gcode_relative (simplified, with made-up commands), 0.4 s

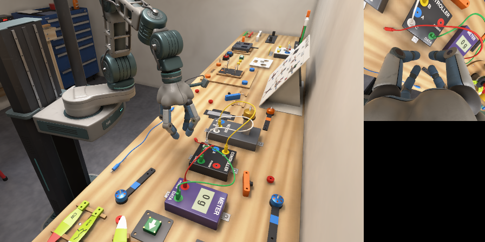R 515 -131 134, 20 -14 -97, -30 -95 7, 35, tips 0 -27 158, 27 0 157, 0 27 158, -27 0 157. Base. Camera 677 -719 570, -22 81 -55, 96 26 1

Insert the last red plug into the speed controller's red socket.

G91 G1 X6.1 Y84.6 Z-13.1 A17.7 B11.1 C-2.1 S34.9
